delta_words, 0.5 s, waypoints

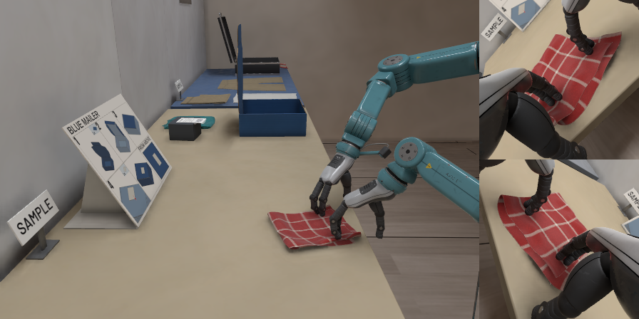R 239 486 974, 3 100 -1, -85 2 -53, 76, tips 15 1 124, 21 92 126, 4 94 125. L 267 486 837, 3 100 0, 99 -2 -14, 77, tips 15 -1 125, 21 -92 125, 4 -94 125. Base. Camera 503, -1 34 94, 100 2 0

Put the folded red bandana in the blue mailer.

R right 36 down 6 near 10 tipaway 1 cw 7 tipleft 5 close 1t500501500i500500500m501496501 L right 18 down 13 near 14 cw 7 tipleft 17 close 1t500499500m500503501 B500500500
